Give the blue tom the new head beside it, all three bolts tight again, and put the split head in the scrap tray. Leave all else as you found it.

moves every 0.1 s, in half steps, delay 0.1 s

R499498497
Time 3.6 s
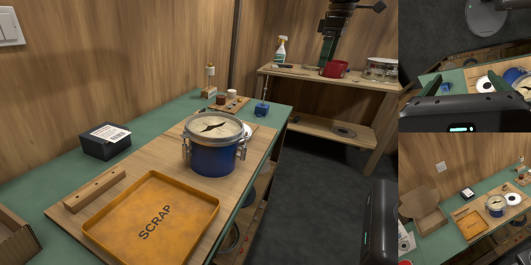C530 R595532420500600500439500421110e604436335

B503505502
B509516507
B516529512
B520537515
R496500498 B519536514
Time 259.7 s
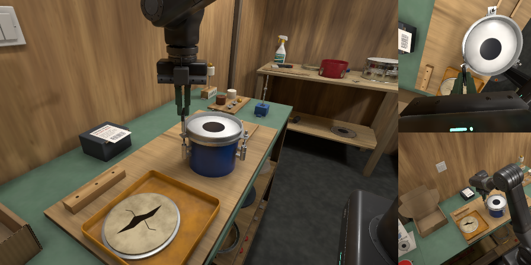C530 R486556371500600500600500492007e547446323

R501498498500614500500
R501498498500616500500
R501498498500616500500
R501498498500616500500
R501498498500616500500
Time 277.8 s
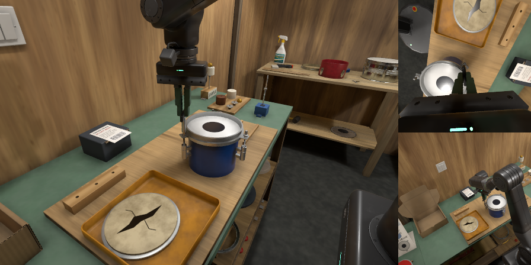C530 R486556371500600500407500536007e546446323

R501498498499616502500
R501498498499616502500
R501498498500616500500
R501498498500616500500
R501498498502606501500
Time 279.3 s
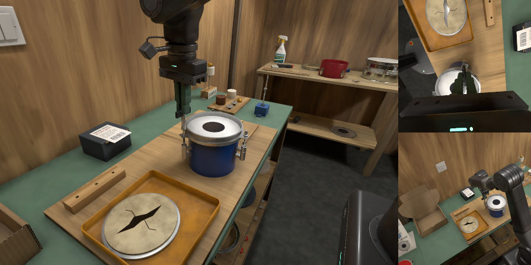C530 R486554371500600500418500557007e547446322

R503498499500398500500
R503498499500398500500
R503498499500398500500
R503498499500396500500
R502498501500396500500
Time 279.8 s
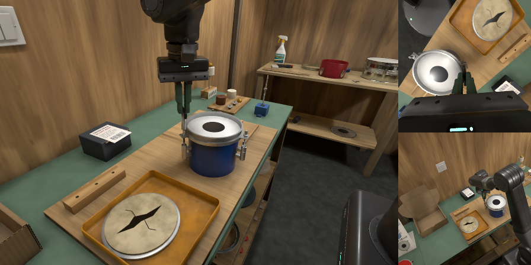C530 R486554371500600500411500454007e548446322

R502498501501398498500
R501500498501398498500
R501500498500400500500
R503500499500418500500
R503502499500440500500
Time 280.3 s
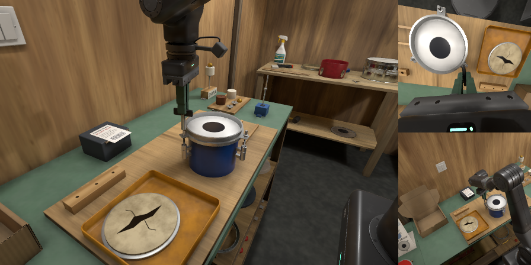C530 R486554371500600500483500401007e547446322

R503508499500468500500
R502510501500490500500
R502506501
hold
hold
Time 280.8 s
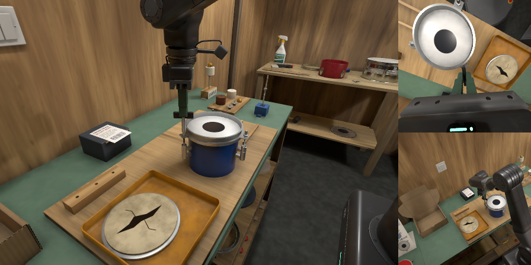C530 R486556371500600500498500400007e546446323

R501498498
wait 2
R503498499500532500500
R503498499500566500500
R503498499500588500500
R503498499499596502500
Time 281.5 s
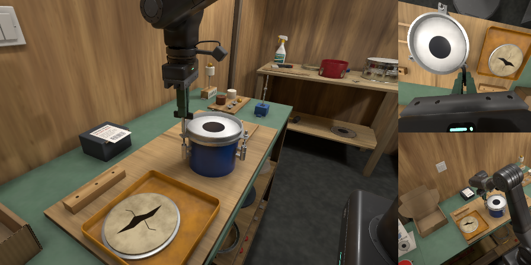C530 R486556371500600500456500410007e546446323

R503498499499586502500
R501498498500570500500
R501498498500552500500
R501498498500536500500
R503498499500526500500
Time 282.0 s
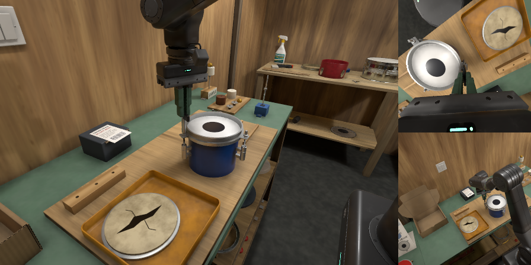C530 R486556371500600500413500451007e546446323

R503498499500520500500
R503498499500512500500
R503498499500506500500
hold
hold
R503498499500496500500
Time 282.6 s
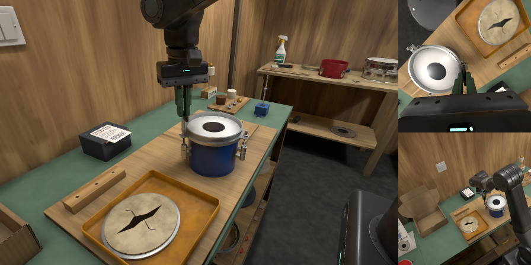C530 R486556371500600500409500459007e547446323

R503498499500490500500
R503498499498486499500
R501496498498482499500
R501482498500488500500
R505468498500492500500
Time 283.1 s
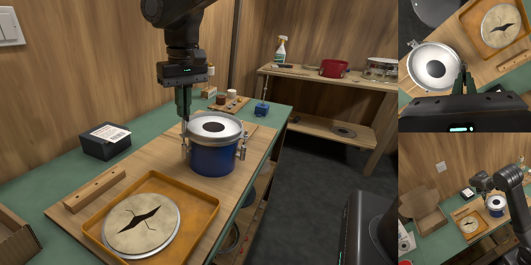C530 R486556371500600500414500448007e547446322

R525476498500470500500
R546492500500444500500
R561496500500424500500
R571498498500410500500
R573498497500404500500
